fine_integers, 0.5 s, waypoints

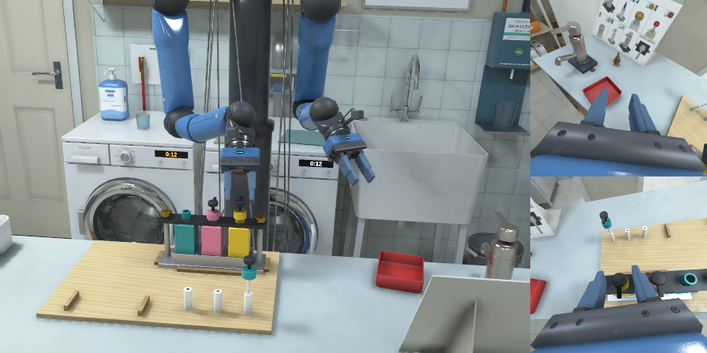R 494 43 195, 68 8 -72, 10 -99 -2, 46. L 411 337 232, 69 44 -57, 53 -85 -1, 39. Base. Camera 1687 179 698, -93 -6 -35, -8 100 3
49448,4345,19479,-28632,-1296,-11437,4640,41138,33696,23214,-24753,-7092,-12906,3911,0,0,0

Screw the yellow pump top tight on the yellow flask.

49669,4515,19228,-31117,-621,-2957,4640,41177,33723,23180,-24760,-7093,-12896,3911,6,2,1
